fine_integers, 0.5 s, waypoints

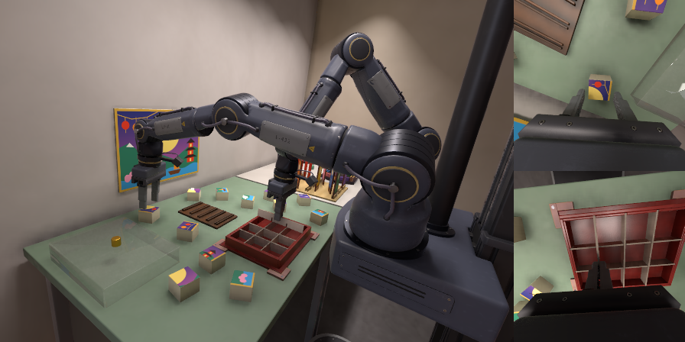R 356 64 61, 3 0 -100, -6 100 0, 2. L 703 286 65, 4 2 -100, -43 90 0, 54. Base. Camera 27 704 404, 53 -80 -27, -81 -58 10
35627,6419,6127,-955,31109,20,176,70293,28619,6500,-6837,30217,202,5377,0,0,0

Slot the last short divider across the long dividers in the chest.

35601,6384,5316,-976,31377,-5,277,70324,28661,4954,-6841,30213,207,5377,2,1,1
